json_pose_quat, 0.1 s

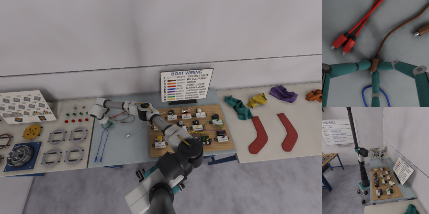R 614 98 1, 0 0 -100, -100 0 0, 13, tips 0 -17 199, 9 6 198, -10 6 199. Base. Camera 34 -41 1100, 38 -27 -89, -59 -81 0
{"arm": {"position": [0.614, 0.098, 0.001], "rotation": [0.002, -0.709, 0.705, 0.000], "gripper": 0.013, "thumb": [0.000, -0.017, 0.199], "index": [0.009, 0.006, 0.198], "middle": [-0.010, 0.006, 0.199]}, "base": [0.000, 0.000, 0.000]}

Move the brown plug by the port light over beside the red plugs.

{"arm": {"gripper": 0.017, "thumb": [0.000, -0.019, 0.199], "index": [0.011, 0.007, 0.198], "middle": [-0.012, 0.007, 0.199]}}
